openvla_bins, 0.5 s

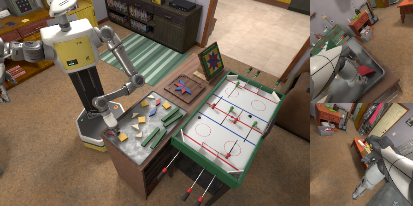R -735 -62 947, 0 63 77, 5 77 -63, 104, tips 9 -10 133, 25 112 135, 7 113 135, -11 113 131. L -287 199 1266, 1 64 77, -66 -57 49, 27, tips 14 -21 134, 17 -81 135, 7 -47 80, -11 -43 71. Base. Camera 1129, 0 -64 -77

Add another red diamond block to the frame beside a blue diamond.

128 128 128 128 128 128 255 128 128 128 128 128 128 128 128 128 128 128 128 128 128 128 128 128 128 44 129 123 128 128 134 128 128 128 128 128 128 128 128 128 128
